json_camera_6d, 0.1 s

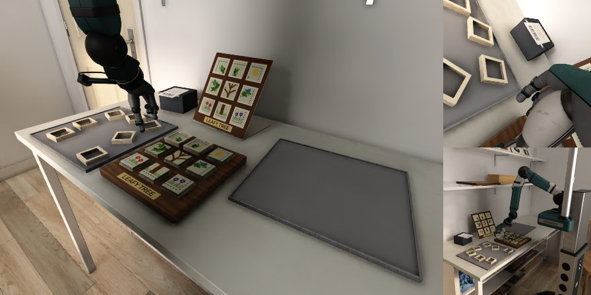R -209 -76 664, 9 87 48, 16 -49 86, 48, tips 15 4 124, 15 90 125, 6 44 74. Camera 351, 2 -87 -50
{"arm": {"position": [-0.209, -0.076, 0.664], "rotation": [-0.983, -0.003, 0.184, 0.162, -0.486, 0.859], "gripper": 0.048, "thumb": [0.015, 0.004, 0.124], "index": [0.015, 0.090, 0.125], "middle": [0.006, 0.044, 0.074]}}

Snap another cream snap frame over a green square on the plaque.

{"arm": {"position": [-0.277, -0.070, 0.695], "rotation": [-0.992, 0.124, 0.033, -0.033, -0.494, 0.869], "gripper": 0.048, "thumb": [0.015, 0.004, 0.124], "index": [0.015, 0.090, 0.125], "middle": [0.006, 0.044, 0.074]}}
